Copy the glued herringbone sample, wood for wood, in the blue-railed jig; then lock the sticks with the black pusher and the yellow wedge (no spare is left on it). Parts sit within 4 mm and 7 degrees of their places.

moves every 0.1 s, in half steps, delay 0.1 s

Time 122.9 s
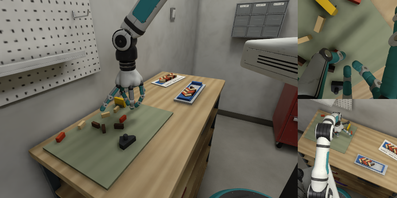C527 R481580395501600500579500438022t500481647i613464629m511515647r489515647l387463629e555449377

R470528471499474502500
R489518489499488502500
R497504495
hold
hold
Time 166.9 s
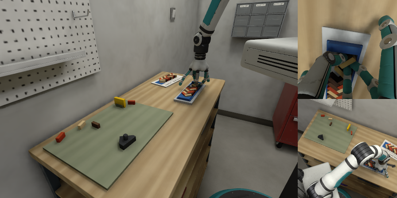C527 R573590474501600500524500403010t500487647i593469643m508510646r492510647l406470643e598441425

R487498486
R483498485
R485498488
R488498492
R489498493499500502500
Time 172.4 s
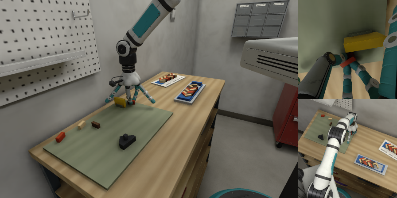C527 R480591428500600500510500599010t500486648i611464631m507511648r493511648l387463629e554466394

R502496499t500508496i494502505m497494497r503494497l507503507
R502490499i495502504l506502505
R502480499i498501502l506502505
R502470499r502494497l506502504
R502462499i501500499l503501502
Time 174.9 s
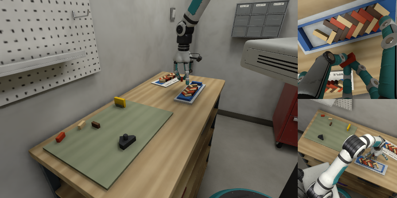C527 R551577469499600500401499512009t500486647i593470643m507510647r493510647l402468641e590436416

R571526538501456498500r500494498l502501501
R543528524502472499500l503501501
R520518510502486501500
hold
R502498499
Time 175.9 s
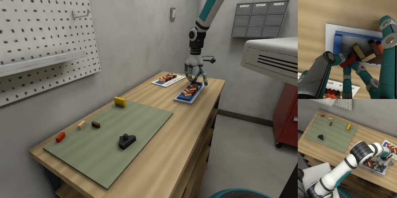C527 R567585479500600500403500476009t500486647i593470643m507510647r492510647l407470643e597441424

R507510483
R510508480m500494498
R510510478
R509506482
R506500485
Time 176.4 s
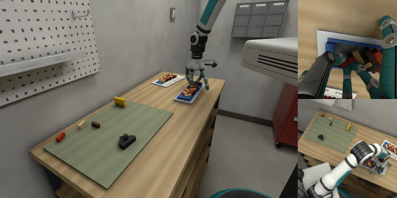C527 R569589474500600500403500476010t500486647i593470643m507510647r492510647l407470643e596442424

R505498491
hold
hold
hold
R502500499t500504498m500497499r500497499
Rt500499500m500499500r500499500
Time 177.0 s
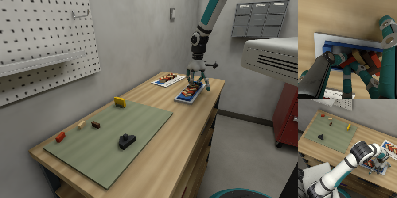C527 R569589473500600500403500476010t500486647i593470643m507510647r492510647l407470643e596441424

Rm500501500r500501500
Rm501501500r499501500
Rt500500499
R502500501t500499500m501501500r499501500
R501498502t500495500i501500499m503504500r497504500l499500499
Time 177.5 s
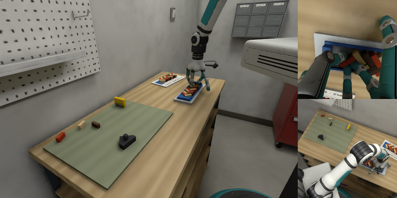C527 R569589473500600500403500476013t500484647i593470643m508511648r492511648l407470643e596441424

R502492507i510497494m503504499r497504499l490497494
R502478507t500498499i512496493l489496493
R503466505t500501499i511496493l486495490
R513470499i510497492l489497492
R524482496i508498494l492498494
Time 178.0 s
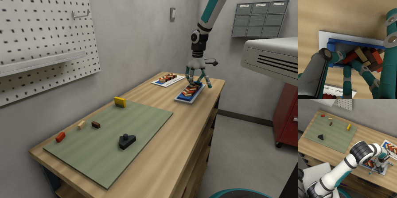C527 R570586474500600500403500476022t500481647i604466636m511515647r489515647l396466636e597439423

R530494496i506498495l496499497
R528498497
R517500498
Rr501500500
hold
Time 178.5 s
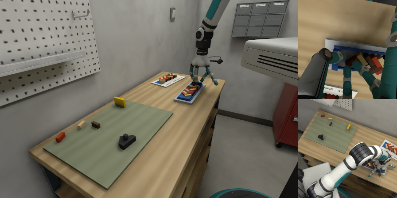C527 R575584474500600500403500476022t500481646i613463629m511515647r489515647l387464629e601437422

hold
R505500497t500503500m498497500r502497500
R507504498t500505500m497496500r503496500
R506506500m497496500r503495500
R504506499t500505500m497495500r503495500
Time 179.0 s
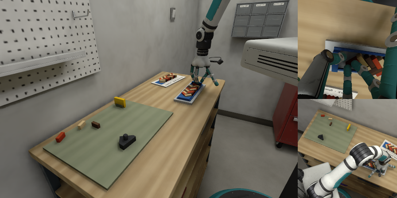C527 R576585474500600500403500476015t500485646i613463629m509513647r491513647l387464629e601437423

R504510499t500505500m497495500r503495500
R502514499t500505500m497495499r503495499
R501514498t500505500m495495500r504494501
R499512498t500505500m495494502r505494502
R497508497t500501500m495495501
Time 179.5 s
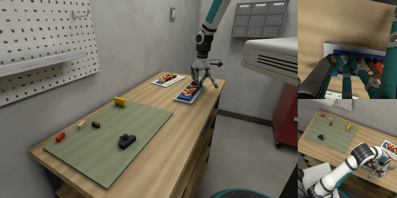C527 R576588474500600500403500476002t500492647i613463629m507507649r493507649l387464630e600439424

R493506496t500505497i499500501m494495494r507494496l501500501
R489504495t500509495i496501504m491491493r509491494l504501504
R486502496t500508496i493502506m493494494r508493495l507502506
R488500497t500504498i493502506m494496497r506496497l507502506
R488500497
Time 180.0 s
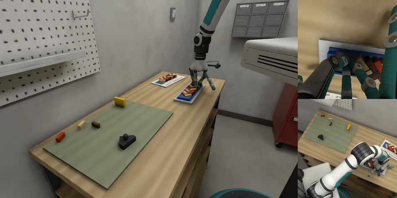C527 R573590473500600500403500476000t500494646i608465634m506505650r494504650l392465634e598441425

R491500495t500503498i497501502m495496497
R495500497i499501501l500500499
Ri499501500l499500499
Ri499501501l500500499
Rr505497498l503501502
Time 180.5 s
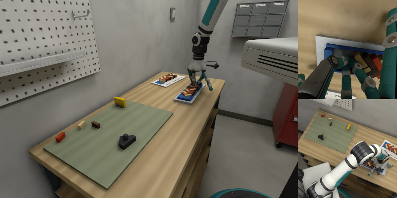C527 R571590473500600500403500476000t500493647i604467637m507504650r494504650l395466636e597441424

Ri498500501
R502498499t500503498i498500501m495497497
R504492499t500499499i502499498m498500498r502501499l498499499
R508482500t500490500i508498494m503506498r497509499l493498495
R511470499t500487501i510497492m506512499r494513498l490497492
R505464495t500488500m506512500r493513498
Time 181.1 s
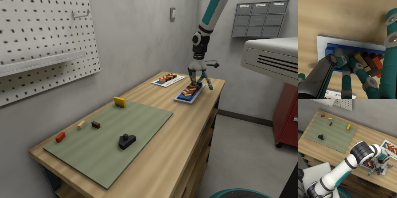C527 R571588473500600500403500476002t500490646i605466636m507506649r494505650l395466636e597440424

R484460475500506500500m504508499r495509498
R463462446500512500500i502499498
R442470422500518500500t500499500
R432482407500520500500
R425492401498522499500t500501500r500499500
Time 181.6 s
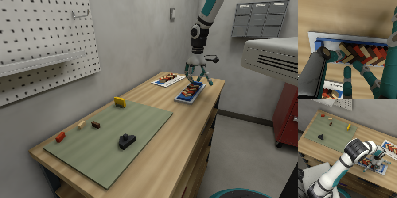C527 R564579463500600500401500484027t500478646i612463629m513517647r488518647l388464630e595432415

R426496399498522499500r500499500
R426498399500522500500
R426498399499522502500
R426498399499522502500
R426496399499522502500
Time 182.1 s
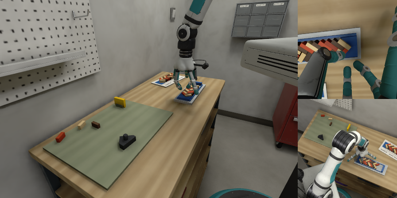C527 R544579436501600501400501505026t500479646i613463629m513517647r488517647l388464630e583429401

R424498399498524501500
R424498399498524501500
R423498400499522502500
R426498399499522502500
R426498399498522501500
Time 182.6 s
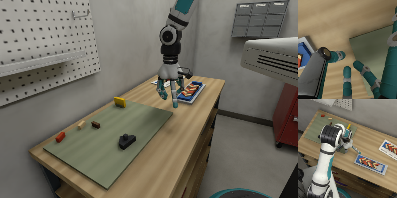C527 R522578409500600501403500526026t500479646i613463629m513517647r488517647l388464630e572430385

R426498399498522501500
R423498400499522502500
R423500400499522502500
R426500399498522501500
R427500402498522499500
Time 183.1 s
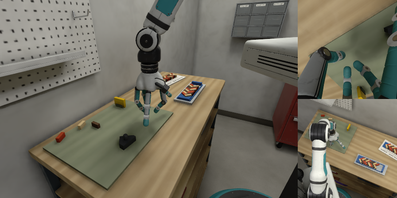C527 R501578382500600501411500546026t500479646i613463629m513517647r488517647l388464630e563435370

R431502409500520500500
R440506417499518502500
R453510436498514501500
R470514459498510501500
R485510479
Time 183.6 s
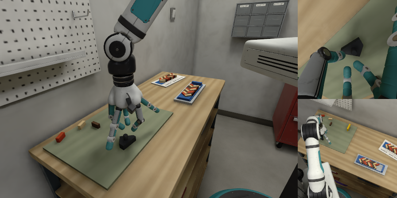C527 R484580358501600500421500561026t500479646i613463629m513517647r488517647l388464630e555444358

hold
hold
hold
hold
hold
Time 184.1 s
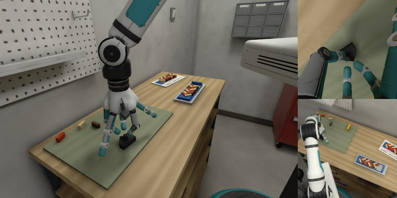C527 R482582355500600500422500562026t500479646i613463629m513517647r488517647l388464630e554447357

R501498502
hold
R503498503
hold
R502498501
R502500501t500501501m498499500r501499500
R502518501t500504501m497496500r503496500
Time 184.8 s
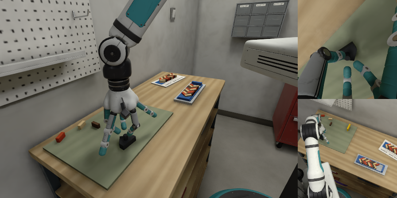C527 R482582356500600500422500562026t500479646i613463629m513517647r488517647l388464630e554446357

R502532501500502500500t500505500m497496500
R502528501t500506500m497495500r503496500
R502514501t500506500m497495500r503496500
Rt500505500m496495500r503496500
Rt500502499m499498499r501499499
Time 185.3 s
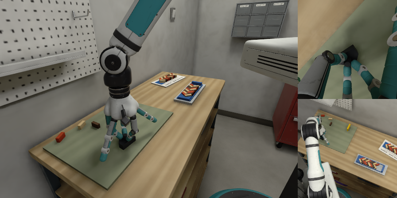C527 R482587356500600500422500563014t500486647i613463629m509512647r491513647l388464630e552450357

Rt500505497i499501501m497496497r502497497l501500500
Rt500508495i494502505m495494495r504494496l503501503
R502492501t500510494m495493495r505493495l506502505
R502482501i494502505l506502505
R502470501i494502505l506502505
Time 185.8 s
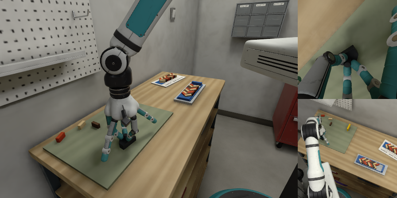C527 R482587356500600500422500563011t500487647i608465633m508511647r491512647l390464632e552450357

R505460503500498500500t500508495i494502505l506502505
R517450521502490501500i494502504r504494496l506502504
R536448545502482501500i494502504l506502504
R557456573500472500500i493502504l505502503
R572472594501462498500i493502504l506502504
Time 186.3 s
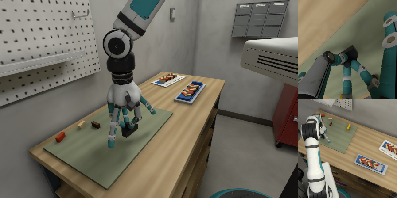C527 R485576361500600501418499557011t500487646i600468640m508511647r492511646l400468640e558441360

R578486602501458498500i493502504l506502503
R580492602502458499500
R580496602502458499500i496501502l503501501
R580498602502458499500r504494497l504501502
R579498604502456499500
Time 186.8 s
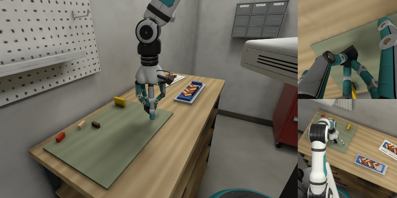C527 R506573388500600501403500523011t500487646i591470644m508511647r492511646l408470644e568430373

R579498604502456499500
R580498602502458501500
R580498602502458501500
R580498602504458499500
R580498602504458499500
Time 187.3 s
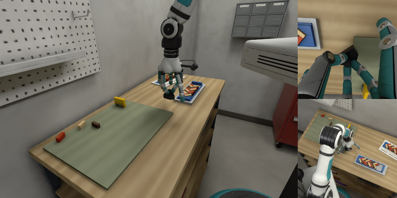C527 R527573416499600502401499483011t500487646i590470645m508511647r492511646l411471645e578425388

R580498602502456501500
R580498602502456501500
R580498602504458499500
R578498602504458499500
R578500602502458501500
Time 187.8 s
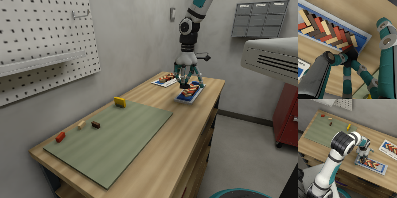C527 R548573444498600503416499446011t500487646i590470645m508511647r492511646l411471645e589425402

R578504602502458501500
R576510595502460501500
R566514584502464501500
R548522561502474501500
R532526536502484499500
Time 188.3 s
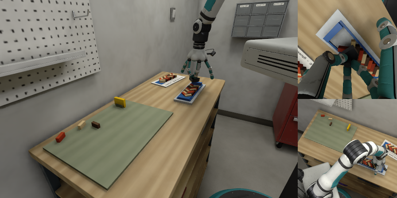C527 R568575471495600502442499419011t500487646i590470645m508511647r492511646l411471645e600430416

R515516514502492499500
R505502503
R502498499
hold
hold
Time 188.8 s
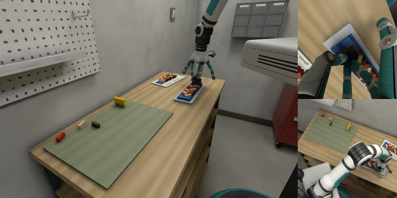C527 R572579476496600502448500414011t500487646i590470645m508511647r492511646l411471645e601434420

hold
hold
R501498496
hold
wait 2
R505512497504500507500
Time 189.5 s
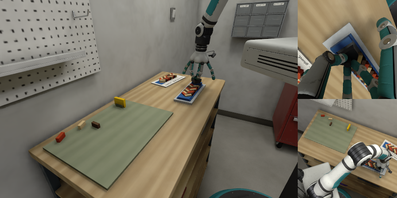C527 R572579476496600503448500414011t500487646i590470645m508511647r492511646l411471645e601434420

R507524498507498512500
R507526498506498510500
R502520499
R503510497
R506502493
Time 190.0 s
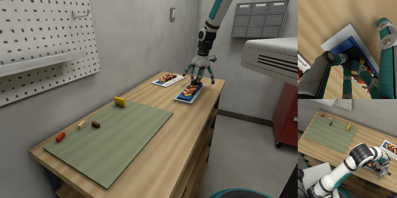C527 R572585476490599506449500414011t500487646i590470645m508511647r492511646l411471645e602436422

R502502494492500490500
R492506498487500480500
R490506497492500483500t500508496m496492496r505494496
R492500492498502493500
R495498488
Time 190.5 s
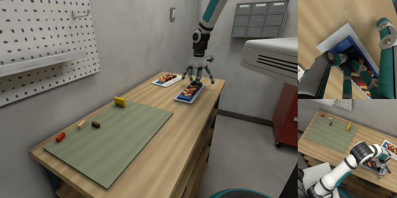C527 R571586475500600500449500414011t500487647i590470645m508511647r492511646l411471645e598439423

R495498488500500500500
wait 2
R502498499
hold
Rt500507496m497495496r503495497
R502498501t500502499m499498499r501498499
R504500501t500499500m500501500r500501500
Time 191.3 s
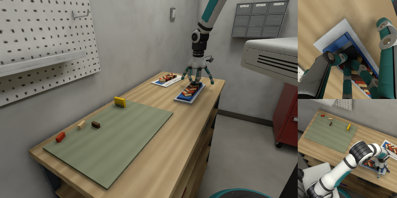C527 R570586473500600500449500414011t500486647i590470645m509511647r492511646l411471645e597439422

hold
Rt500499500m501501500r499501500
Rt500499500
Rt500496500m502503500r498502500
Rt500492500i508498496m505506500r495506500l492497496
R502498499t500488500i513496492m507510500r492510500l487496492
R502492499t500489500i516495490m509513500r490513500l482494488
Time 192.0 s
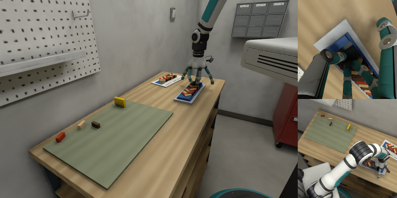C527 R570586473500600500449500414020t500481647i591470644m511514646r490514646l409470645e597439423

R502486499t500490500i513496491m508512500r491513500l487496491
R502474499t500491500i510497492m506509500l490497492
R497466495500502500500t500490500m505507500r495507500l494498495
R465468482500518500500t500490500i504499497m505507500r495507500
R432478467500536500500t500490500i504499496m505507500r495507500l498499498
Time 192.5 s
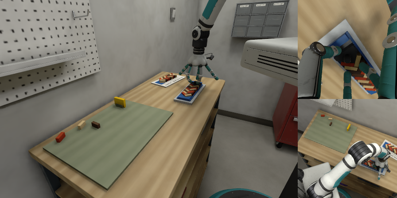C527 R570581473500600500448500415056t500465647i610464632m521529646r478530646l390464631e598436420

R403488453500550500500t500494500i502499498r497504500
R388492447500560500500
R385496442500562500500l499500499
R385496442499562502500
R385498442499564502500
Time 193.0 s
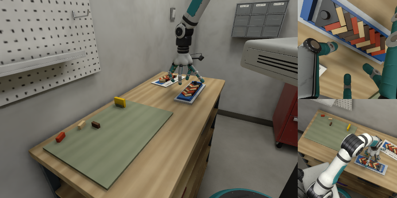C527 R544578461501600500415501447073t500455647i613463629m526536646r474536646l388463629e586436412

R385498444499564502500
R383498441499564502500
R383498443499564502500
R385498442499564502500
R385498442499562502500
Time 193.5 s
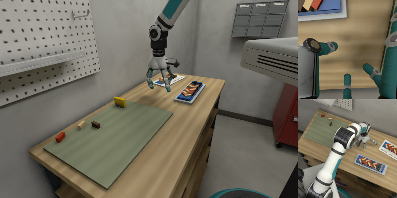C527 R512578446501600500400501504073t500455647i613463629m526536646r474536646l387463629e570444403

R385498444499562502500
R385498444499562502500
R392498446499560502500
R403500451499554502500
R426504461499542502500
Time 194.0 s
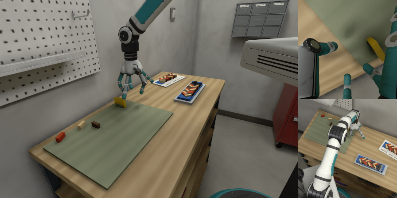C527 R480578431501600500419500559073t500455647i613463629m526536646r474536646l387463629e557458394

R449508474499528502500
R475504487501514502500
hold
hold
R504498499500500500500
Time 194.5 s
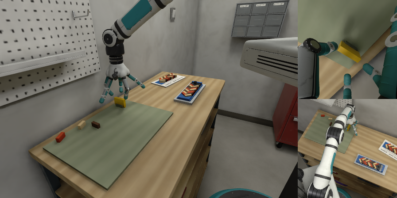C527 R467580425500600500435500576073t500455647i613463629m526536646r474536646l387463629e551469391

hold
hold
R502516499t500502500m499499500r501499500
R504534499t500505500m497497500r502497500
R504530499500498500500t500505500
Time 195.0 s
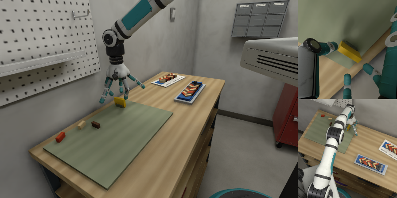C527 R468581425500600500435500576073t500456647i613463629m526536646r474536646l387463629e551470391

R502512499t500505500m498497500r502497500
Rt500505500m498496500r502497500
R502498499r502497500
Rt500501500m500499500r502497500
Rt500503499m499499500r500499500
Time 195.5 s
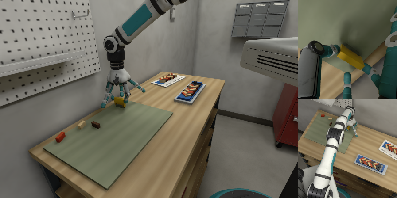C527 R468586425500600500434500575060t500463647i613463629m523532647r477531646l387463629e551473391

R502490499t500507498i498501502m497495499r502497499l503501503
R502480499t500511496i495502505m494492497r504494498l506502505
R502470499i493502506m494491497l506502505
R508460500t500510496i493502506m494489496r504495498l506502505
R528450512t500509497i494502505m494487496l506502505
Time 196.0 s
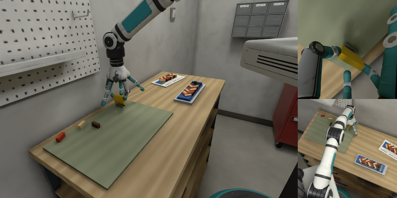C527 R468582425500600500434500575054t500466646i607465634m522533647r481525644l393465634e551471391

R553444525i494502505m495487496l506502505
R582454541499500502500l506502504
R604470551t500508498m496489497r500500501l506502504
R617484559t500507498r499501501l506502504
R617492559502500501500m496490497l506502504
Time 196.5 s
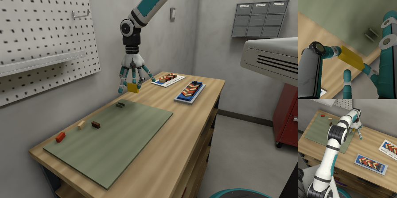C527 R487571435499600500434499575052t500466646i600467640m522533647r483523644l402468640e560451395

R617496559t500505499m497491498r499502501
R617498557t500504499m498492498r498503501l502501501
R619498557500500500500t500503499r498503501l499500499
R617498559502500501500t500503499i502500499m498494499r498503501l498499498
R617496559t500502499i503499498l497499498
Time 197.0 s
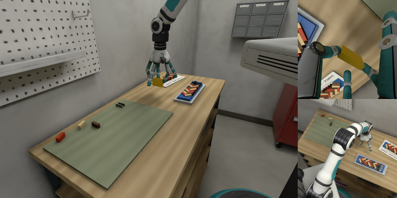C527 R519571452497600501434498575055t500465647i600467640m523532647r481526645l406470643e575438403

R617496559502500501500t500503499i503499497m497494498l497499498
R617498559t500504499
R617498559t500505498i501500499m497493498r500500499l499500500
R617498559502500501500t500506498i495502503r501499499l502500501
R615498556t500507498i494502504m497493498l503501502
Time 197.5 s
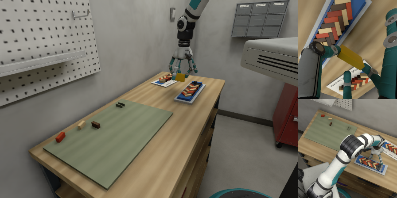C527 R550571468496600502434496575056t500465647i603467637m522532647r480528645l403469641e591432412

R608502554t500508497i493502504m496491497r502498499
R597510549502502501500t500509497i493502504m495490497r502497499l503501502
R570522533i494502503l503501501
R541530517500500500500t500507498i494502503r500499500
R517520507m496491498l502501501
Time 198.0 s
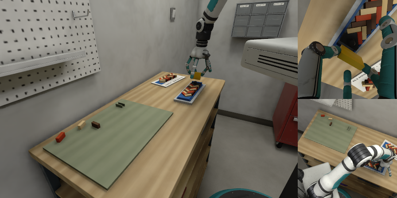C527 R574575480495600502435495576053t500466646i593470643m522532647r482525644l408470644e603432420

Rt500506498m497492498r499501501l503501501
Rl502501501
Rt500505499i501500500m497492498r499502501
R502502499502500501500t500504499i502499499m498493498l497499499
R505512497505500505500t500503499i504498498r499502500l495498498
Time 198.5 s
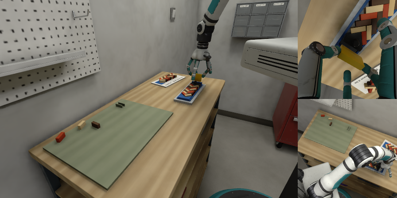C527 R575577481495600503434495575055t500465647i591471644m522532647r481526645l410471645e604434421

R507522496506500508500i506498497m498494498l494498497
R507522498t500503499i507498496r499502500l494498496
R504518499501500502500t500505498i506498497m497494498r499501500l495498496
R502514499t500507498i502500499m496493498r501499500l498499499
R503512497t500508497i497501501m495491497r502497499l503501502
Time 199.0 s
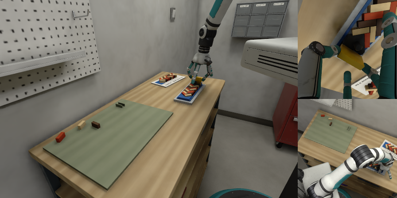C527 R576582481492599506435490575057t500465647i599468640m522532647r480528645l402468640e604436423

R505506497t500509497i497501502m495490497r502496499l506502503
R505500497498500499500t500508497i495501502r501498499l506502503
R500500500494500492500t500507498i495502503m496491497r500499500l505502503
R495504503490500483500t500506498r500501500
R495506503493500486500i496501502m497492498l503501501
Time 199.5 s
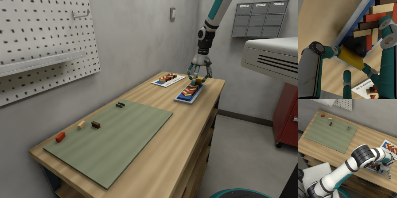C527 R576584481496600502434495575054t500465647i593470643m522532647r482525644l408470644e603438424

R498504501r499501501l501500500
R502500499500500500500i499500500
R502502499
Rm497492498
hold
Rt500504499m498494499
